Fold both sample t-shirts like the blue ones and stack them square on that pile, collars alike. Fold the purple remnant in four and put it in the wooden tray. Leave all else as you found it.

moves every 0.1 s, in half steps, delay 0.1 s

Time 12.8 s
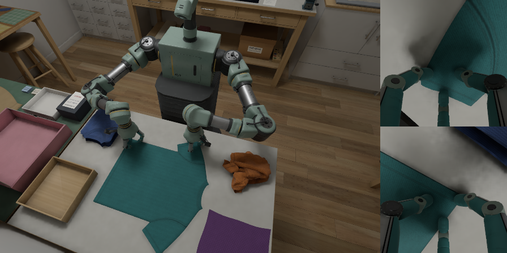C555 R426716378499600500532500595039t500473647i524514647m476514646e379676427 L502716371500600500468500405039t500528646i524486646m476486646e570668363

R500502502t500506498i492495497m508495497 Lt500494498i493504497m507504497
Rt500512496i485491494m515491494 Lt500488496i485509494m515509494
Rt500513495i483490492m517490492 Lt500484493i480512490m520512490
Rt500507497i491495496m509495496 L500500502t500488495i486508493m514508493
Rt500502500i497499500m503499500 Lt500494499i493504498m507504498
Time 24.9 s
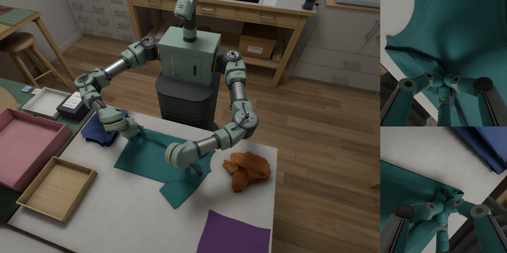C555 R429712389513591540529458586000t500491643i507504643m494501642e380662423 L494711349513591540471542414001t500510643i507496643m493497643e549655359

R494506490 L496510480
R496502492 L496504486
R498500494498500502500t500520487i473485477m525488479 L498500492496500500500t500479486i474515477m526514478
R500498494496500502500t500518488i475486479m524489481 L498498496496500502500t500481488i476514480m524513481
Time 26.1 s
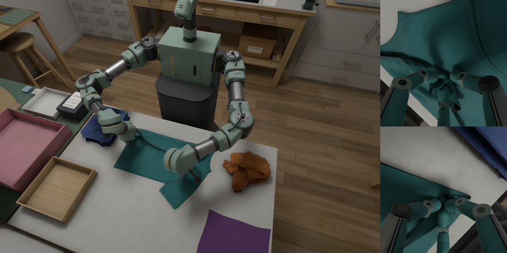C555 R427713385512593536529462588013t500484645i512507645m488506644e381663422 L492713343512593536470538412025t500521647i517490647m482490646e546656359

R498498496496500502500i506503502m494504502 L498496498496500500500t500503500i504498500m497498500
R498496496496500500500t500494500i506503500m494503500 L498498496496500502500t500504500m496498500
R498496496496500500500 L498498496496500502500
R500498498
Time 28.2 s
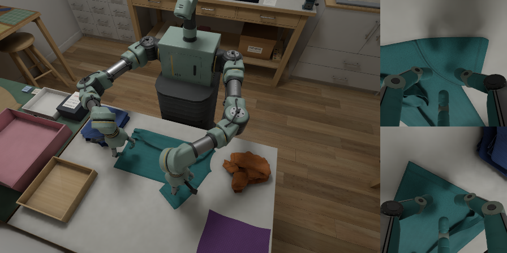C555 R420705361502600507532493595039t500473646i524514647m476514646e384661418 L485704318502600507468507405040t500528647i524486647m476486647e539650360

R487508452490500504500 L483512448490500502500
R487508456492500504500 L485512454492500502500
R489508464492500502500 L489514462492500502500
R494506478 L496508478
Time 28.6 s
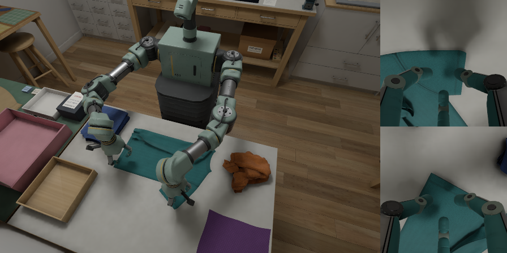C555 R417707351500600502532498595039t500473646i524514647m476514646e389664414 L482707309501600502468502405040t500528647i524486647m476486647e529650362

L500502492
hold
hold
R502496502
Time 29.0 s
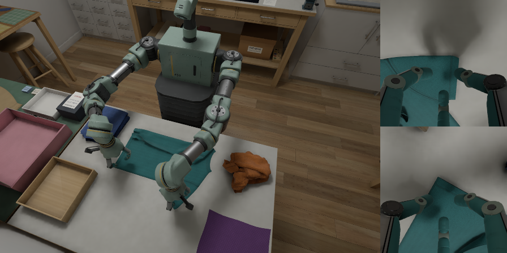C555 R416708349500600500531500595039t500473646i524514647m476514646e391666413 L481708306500600500468500405040t500528647i524486647m476486647e523651363

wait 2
R506492516 L506494520
R509488530i499500500 L511488534
R513484546 L517482550
R515484554 L517480558
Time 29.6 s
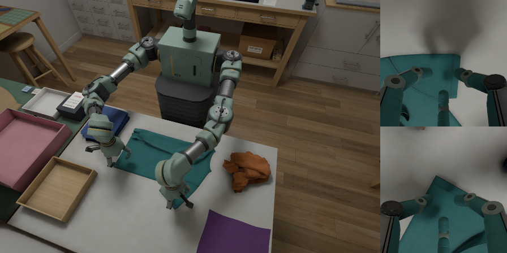C555 R417707351500600500531500595039t500473646i524514647m476514646e389665414 L481707308501600500468500405040t500528647i524486647m476486647e528651362

R517486562t500504499i495497498m505497498 L519480564
R519488566t500501500i499499500m501499500 L519484568
R519492570t500503499i495497498m504497498 L519488570
R521494572t500499501i501501501m498501501 L519492572
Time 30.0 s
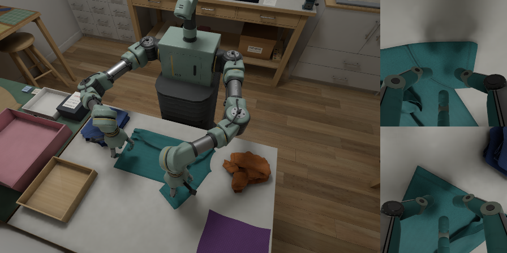C555 R419705361500600500531500595033t500475646i521512646m479512645e383663420 L484704318500600499468500405040t500528647i524486647m476486647e542650360

R519496572i502501501m499501501 L519496572
R521498570 L519498572
R519500566e482506522 L519498568
R519502560 L519498562e530520499
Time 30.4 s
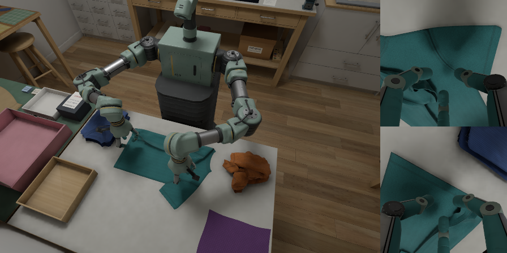C555 R423705373500600500531500595035t500474647i522513646m478513646e377661425 L487704331500600499468499405040t500528647i524486647m476486647e552651359

R517502552 L515498554e524518502
R515502544 L513502546
R511500528 L509498530
hold
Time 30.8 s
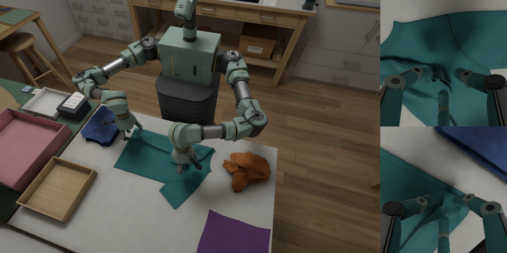C555 R426706383500600500531500595036t500474647i522513647m478513646e374662429 L490704340500600499468500405040t500528647i524486647m476486647e557654360

L502498504
R500498502
hold
hold
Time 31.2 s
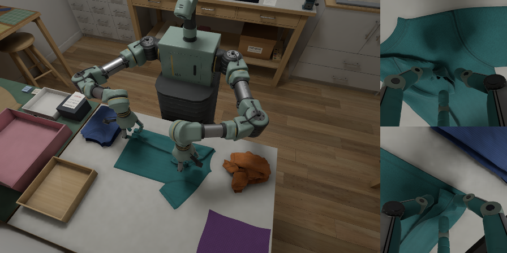C555 R426706385500600500531500595036t500474647i522513647m478513646e374662429 L490704342500600500468500405040t500528647i524486647m476486647e558654360

R502504504 L502502504
R502510506 L502508506
R502518508 L504514508
R502522510 L504518510
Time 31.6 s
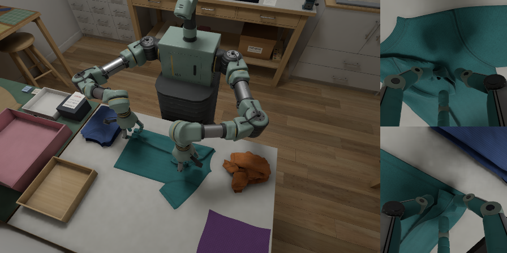C555 R426707385500600500531500595036t500474647i522513647m478513646e374663430 L491705342500600500468500405040t500528647i524486647m476486647e558654360

R504526512 L504518512
R504526512 L504518512
R504522510 L504516510
R502518508 L504514508
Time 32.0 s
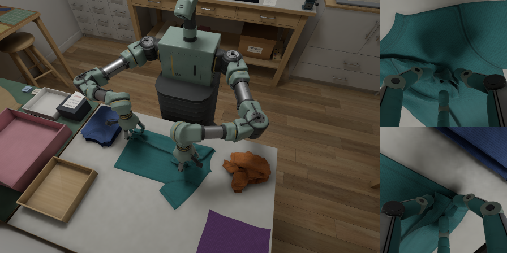C555 R426712387500600500531500595036t500474647i522513647m478513646e374666431 L491709344500600500468500405040t500528647i524486647m476486647e559657360

R502510506 L502508506
hold
hold
Rt500501500 Lt500499499i498501499m502501499
Rt500507498i492495497m508495497 Lt500495499i494504498m506504498
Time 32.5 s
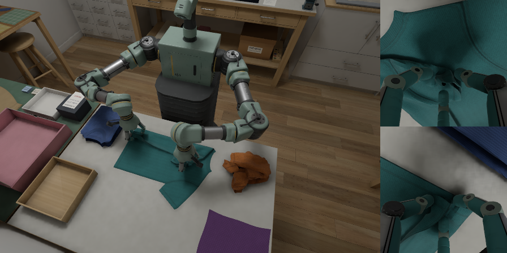C555 R427714387500600500531500595036t500474647i522513647m478513646e373668432 L491710345500600500468500405040t500528647i524486647m476486647e560658360

Rt500513495i484491493m515491493 Lt500499500i499501500m501501500
Rt500516493i481489490m519489490 Lt500495499i494504498m506504498
Rt500513494i484491491m516491491 Lt500498501i499500501m501500501
Rt500507497i491495496m509495496 Lt500495499i494503498m506503498
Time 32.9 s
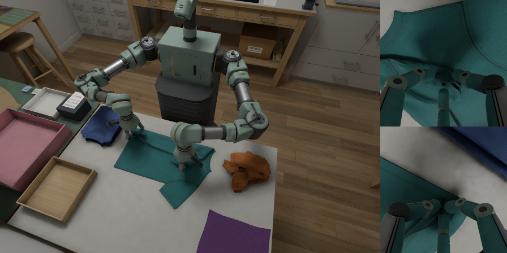C555 R427714387500600500531500595005t500488642i508504640m491505640e373668432 L491710345500600500468500405029t500523646i520489646m481489646e560658360

Rt500507498i491496496m509495496 Lt500499501i499500501m501500501
Rt500509497i489494494m511494494 Lt500496498i495503498m505503498
Ri489495494m511494494 Lt500490496i488507494m512507494
Rt500506497i492496496m508495496 Lt500484493i481511489m519511489
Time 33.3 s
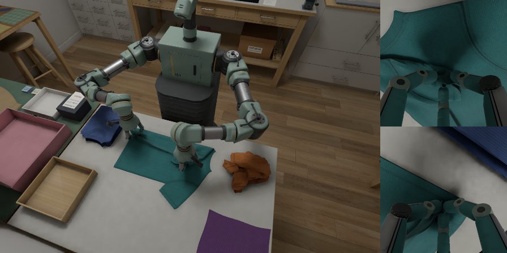C555 R427714387500600500531500595004t500488643i508504641m491505641e373668432 L491710345500600500468500405021t500519645i516491645m485491645e560658360

Rt500507497i491495496m509495496 Lt500485493i482510489m518510489
Rt500508496i489495494m511494494 Lt500486492i482510488m518510488
Rt500512494i485492491m515492491 Lt500485491i480510486m520511486
Rt500519489i478488483m522487483 Lt500482489i476512482m524513482
Rt500521487i476487480m524486481 Lt500481488i476513481m524513480
Rt500522486i474486478m526485479 Lt500480488i475513480m525513480
Lt500480487m525513479
Rt500522485m526485478
Ri473485477 Lt500480487i474514479m526514479
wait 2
Lt500479487
Lm526514478
Lt500479486
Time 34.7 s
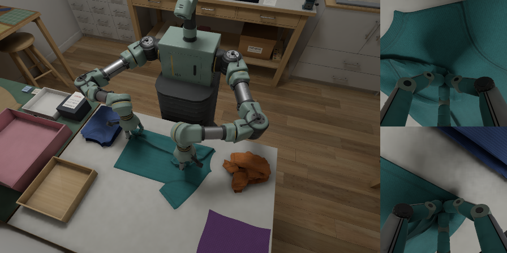C555 R427714387500600500531500595003t500489643i508504642m492505642e373668432 L491710345500600500468500405002t500510643i508497642m493497642e560658360

Lt500479486
Li473514478
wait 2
R502492502 L502484502
R502486502 L504472504
R502480502 L506458506
R502480504 L508454510
R502478506 L510448514
